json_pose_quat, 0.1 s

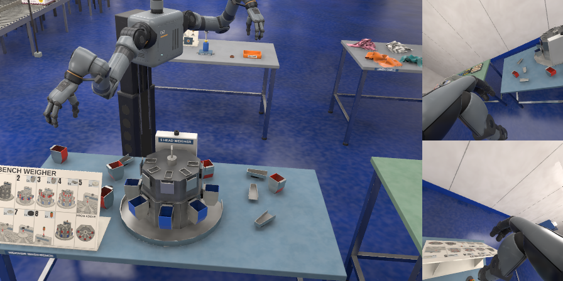R 223 -804 1205, -11 3 -99, -15 -99 -1, 69, tips 17 4 124, 27 89 125, 6 89 124, -13 40 67. L 466 279 1314, 1 1 -100, -86 51 0, 69, tips 17 -4 124, 27 -89 125, 6 -89 125, -13 -40 67. Base. Camera 1258 -1639 1865, -40 76 -51, 87 49 5
{"right": {"position": [0.223, -0.804, 1.205], "rotation": [0.009, -0.996, 0.076, 0.054], "gripper": 0.069, "thumb": [0.017, 0.004, 0.124], "index": [0.027, 0.089, 0.125], "middle": [0.006, 0.089, 0.124], "ring": [-0.013, 0.040, 0.067]}, "left": {"position": [0.466, 0.279, 1.314], "rotation": [0.007, -0.496, 0.868, 0.003], "gripper": 0.069, "thumb": [0.017, -0.004, 0.124], "index": [0.027, -0.089, 0.125], "middle": [0.006, -0.089, 0.125], "ring": [-0.013, -0.040, 0.067]}, "base": [0.000, 0.000, 0.000]}

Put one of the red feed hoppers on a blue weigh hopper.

{"right": {"position": [0.227, -0.803, 1.205], "rotation": [0.008, -0.996, 0.076, 0.056], "gripper": 0.070, "thumb": [0.017, 0.003, 0.124], "index": [0.028, 0.089, 0.125], "ring": [-0.013, 0.040, 0.066]}, "left": {"position": [0.469, 0.280, 1.312], "rotation": [0.005, -0.496, 0.868, 0.003], "index": [0.028, -0.089, 0.125]}, "base": [-0.034, 0.001, -0.042]}
